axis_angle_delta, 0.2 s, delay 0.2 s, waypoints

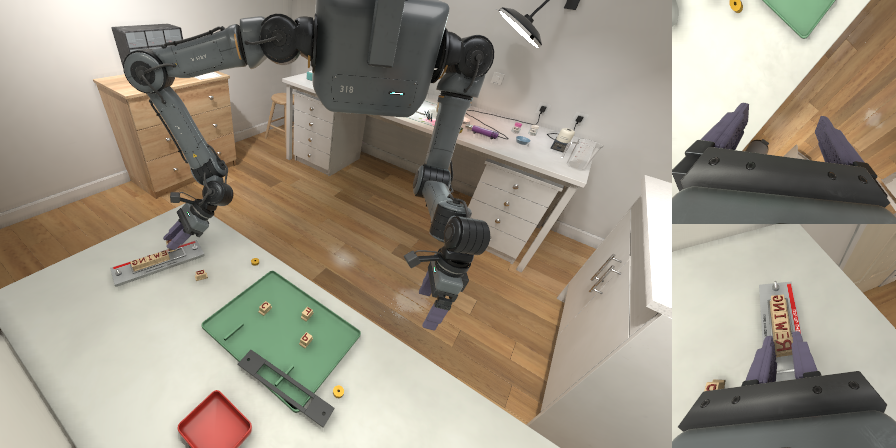R 217 -566 871, 32 -68 -66, -84 -53 14, 25. L 520 125 977, 8 -12 -99, -98 19 -10, 94. Base. Camera 973 -172 1580, -77 10 -63, 5 99 10

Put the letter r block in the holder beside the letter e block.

right position: 0.1 0.0 -0.3; rotation: -0.36 -0.82 0.45 1.2; gripper: 2.1
left position: 0.0 0.0 0.0
base: 0.0 -0.1 0.0
